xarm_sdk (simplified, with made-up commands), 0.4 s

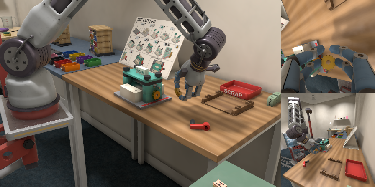R 786 -212 906, 13 57 -81, -14 -80 -58, 10, tips 19 -15 143, 18 11 142, -18 22 146, -18 -22 145. Base. Camera 182 -938 1279, 46 80 -38, 87 -50 0
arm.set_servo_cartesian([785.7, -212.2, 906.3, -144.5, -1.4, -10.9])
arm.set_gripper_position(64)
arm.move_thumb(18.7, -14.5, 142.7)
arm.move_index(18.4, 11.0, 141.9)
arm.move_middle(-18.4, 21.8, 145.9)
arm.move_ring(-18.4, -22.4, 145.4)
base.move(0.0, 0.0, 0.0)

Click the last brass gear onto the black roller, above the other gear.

arm.set_servo_cartesian([767.0, -193.0, 910.2, -148.7, 20.5, -33.7])
arm.set_gripper_position(0)
arm.move_thumb(18.7, -2.2, 137.2)
arm.move_index(18.4, -5.4, 133.8)
arm.move_middle(-18.4, -11.4, 129.4)
arm.move_ring(-18.4, 10.2, 130.1)
